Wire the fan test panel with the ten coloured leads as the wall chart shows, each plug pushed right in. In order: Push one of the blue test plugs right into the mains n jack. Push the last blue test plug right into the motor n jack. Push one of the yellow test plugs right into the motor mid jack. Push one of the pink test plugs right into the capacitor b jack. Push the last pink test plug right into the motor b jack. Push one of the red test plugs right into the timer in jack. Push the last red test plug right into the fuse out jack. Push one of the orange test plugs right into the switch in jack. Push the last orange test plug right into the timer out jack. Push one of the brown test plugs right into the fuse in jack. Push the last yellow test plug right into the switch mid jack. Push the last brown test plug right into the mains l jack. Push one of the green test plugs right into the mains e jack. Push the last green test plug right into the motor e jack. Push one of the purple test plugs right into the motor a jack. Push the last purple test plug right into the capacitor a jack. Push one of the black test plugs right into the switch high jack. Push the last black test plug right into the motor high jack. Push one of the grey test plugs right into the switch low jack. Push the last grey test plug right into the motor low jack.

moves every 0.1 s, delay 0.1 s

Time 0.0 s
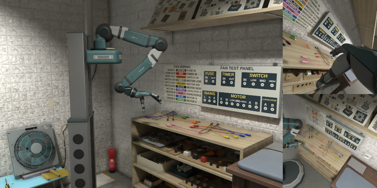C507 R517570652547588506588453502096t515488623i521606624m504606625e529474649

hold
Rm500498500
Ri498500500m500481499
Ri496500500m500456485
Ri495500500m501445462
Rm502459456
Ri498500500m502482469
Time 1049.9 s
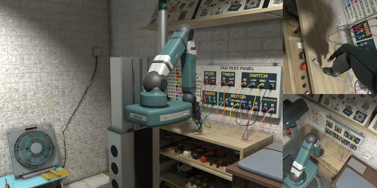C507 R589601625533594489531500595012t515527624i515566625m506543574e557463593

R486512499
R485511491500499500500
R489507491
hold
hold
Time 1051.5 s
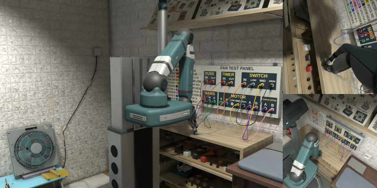C507 R583606624534594491528500596001t515535625i516559627m506543574e558467597

Rt501508497i502490496m500500497
Rt501509497
R501501499500502501500m500500497
R504501500501505504500m500500497
R506501501502508506500m500500497
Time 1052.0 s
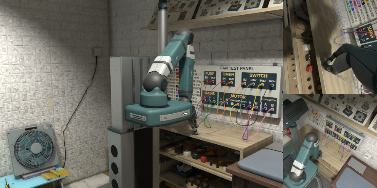C507 R583606624532594490529500596000t515536624i516557625m506544571e558467597

R507501501502508506500m500500497
R508501501502508506500
R509501501502509506500m500500497
R508501501503509505500
R508501501503509505500i501493498m500500497
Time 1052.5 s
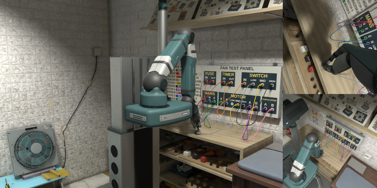C507 R586606625520597490544500590000t515535624i516556625m506544567e559466595

R508501501503509505500
R508501501503509505500m500501497
R507501501503509505500
R507501501503509505500
R507502501503509505500
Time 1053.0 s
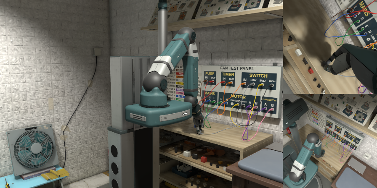C507 R589606626510599493558500581001t515535624i516556625m506545563e560466594

R507502501504509504500
R508501501504509504500
R508502501504509504500
R508502501504509504500
R507501500504509504500
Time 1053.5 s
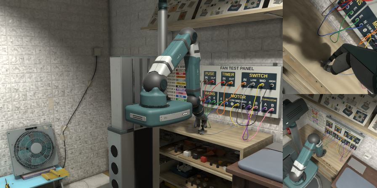C507 R592606626501600499571500571001t515534624i516556625m506545563e562467593

R507501500504509504500
R507501500504509504500
R507501501505509503500
R507501501505509503500
R507501500505509503500
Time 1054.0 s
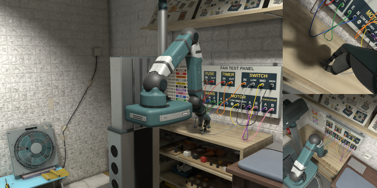C507 R595606627495600507581500558001t515534624i516556625m506545563e563468592

R506501500505509503500
R506501500505508503500
R507501501505508503500
R507501501505508503500
R506501500505509502500
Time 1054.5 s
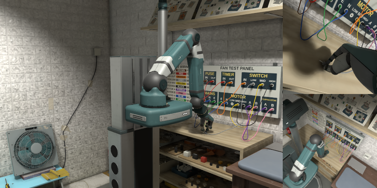C507 R598606627491598517589500545001t515534624i516556625m506545563e565469592

R506501500506509502500
R506501500506508502500
R506501500506508502500
R506501500506508502500
R507501500508510502500
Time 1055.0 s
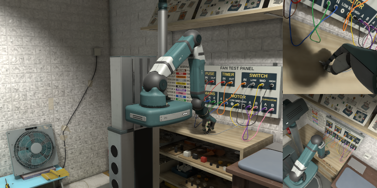C507 R600606628491595529595500530001t515534624i516556625m506545563e567470591

R509501500510512502500
R510502500512514502500
R510502500514514502500t502510497
R510502500515514502500
R511503500515513501500
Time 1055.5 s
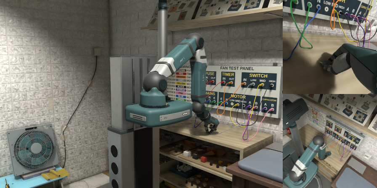C507 R605606629496587549600500508001t516535624i516556625m506545563e571474592

R510503500515512500500
R510503500516511499500
R510503500517510498500
R510504500517510498500t499509498
R510504501517509498500
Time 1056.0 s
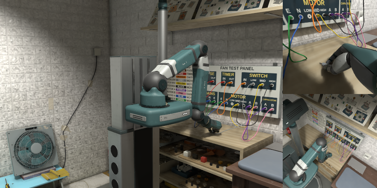C507 R610607630509569572599500487000t518535624i516556625m506545563e576483594

R511504501517508497500
R509504501514506497500t499504499i500497499
Rt500500499i500501500
Rt500498500i500502500
Rt500497500i500502500
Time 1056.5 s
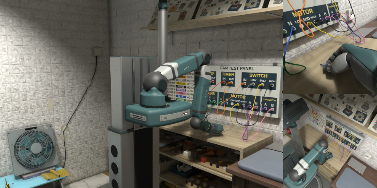C507 R614607631519552584597500478001t518535624i516557625m506545563e581495596

R501501499
hold
R500500499
R500500497i499501500
R500501497t497505500i500496500m500499512
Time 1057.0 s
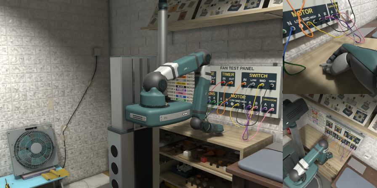C507 R614607631519552583597500477004t518532624i516558625m506545563e581495596

R500501498
R499501499500500500500t498500500i500497500
Rt499504498i500497498m500500502
Rt499508497i501493497m500500497
Rt499512497i501489497
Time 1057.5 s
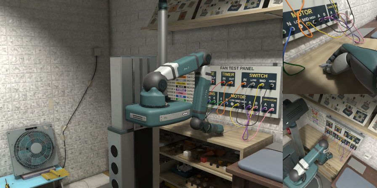C507 R614607630520551583597500477002t517533624i516557625m506544574e582495596

Rm500500497
Rm500500497
Rm500500497
Rm500500497
hold
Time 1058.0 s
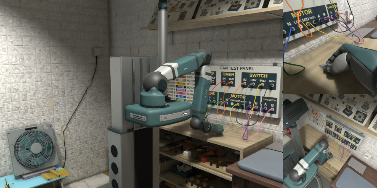C507 R614607630520551583597500477000t517534625i516556626m506544568e582495596

R500498500t500515495i503487494m500500497
R501493499t500516495i503486494m500500497
R501487499t500514495i502488495m500500497
R501483499t501509497i500493497m500500497
R500486499t501508498i500494498m500501498
hold
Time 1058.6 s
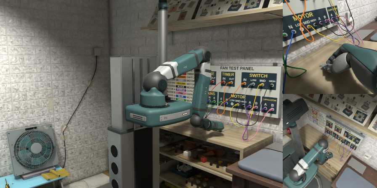C507 R614602630520552583597500477000t515534624i516556625m506544564e580490594

Rm500501501
Rt502508498m500500501
hold
R500497499501501502500
R501493498503503505500
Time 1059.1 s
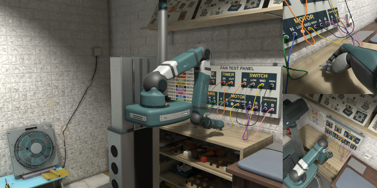C507 R614601629520552583597500477001t516535625i516556626m506545564e580488594

R501489496505505508500
R501485494507507511500
R501482492508509514500
R501481492508510515500
R501481491507510514500
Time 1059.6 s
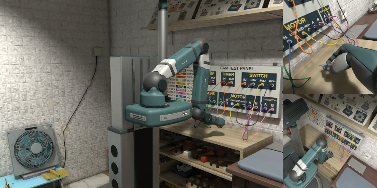C507 R615594627521546586593519467001t516535625i516556626m506545564e576479590

R501481491507510514500
R500481492508511514500
R500481492508511513500
R500482492507511513500
R501483493508511513500
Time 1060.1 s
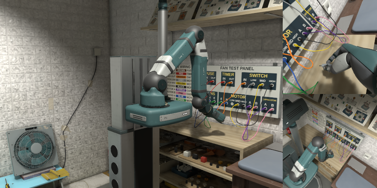C507 R615584623527539588576547456001t516535625i516556626m506545564e567465582

R503484495508512512500
R506484498508512512500
R508484500508512512500
R509484500508512512500
R508484500507513512500
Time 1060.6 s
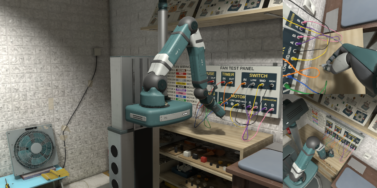C507 R618574621538533586551570450001t516535625i516556626m506545564e558455576

R508485500507512511500
R507487501506511509500
R506489501504509508500
R504493501502505505500
R502497500501502502500
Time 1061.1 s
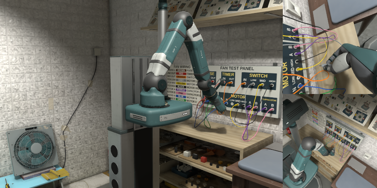C507 R622567621550532581526583451001t516535625i516556626m506545564e551450572

hold
hold
hold
R507499508501501501500
R515499519503502502500
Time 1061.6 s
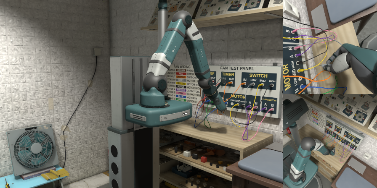C507 R623566621551532580523584452001t516535625i516556626m506545564e551449571

R522499529503502503500
R525500537503501503500
R522504544503499502500t502509497
R516508547501497501500t502511497i501491497m500500499
R513509541500496501500t502512496i501489496
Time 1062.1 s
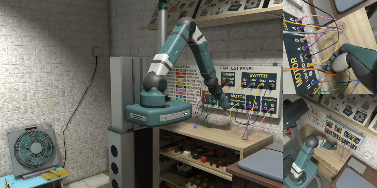C507 R635567640550530581519588456001t517535625i516557626m506545564e557455579

R511507533500497500500t499513496i502487495
R509504523500498500500t500514495i503485494
R507502514t500516495i503484494
R504501506t500511496i502489496
Rt500507498i501493498
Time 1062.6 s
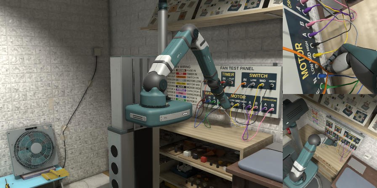C507 R640570654546531583520588456000t516535624i517556625m507545563e562463587

hold
hold
Rm500500501
hold
hold
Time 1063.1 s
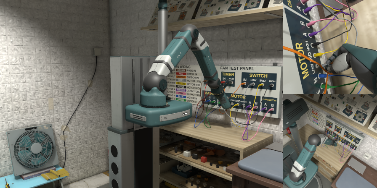C507 R640570654546531583520588457001t516535625i517556626m507545564e562463587

R501499500499500500500
R502498500498500501500
R502498499498500502500
R501498499498499502500
R501498500497499502500
R502498500497499502500
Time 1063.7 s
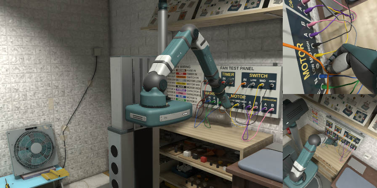C507 R641570654545534583518587454001t516535625i517556626m507545564e562463587

R502498499498500502500
R502498499498500502500
R502498501
hold
R501500501
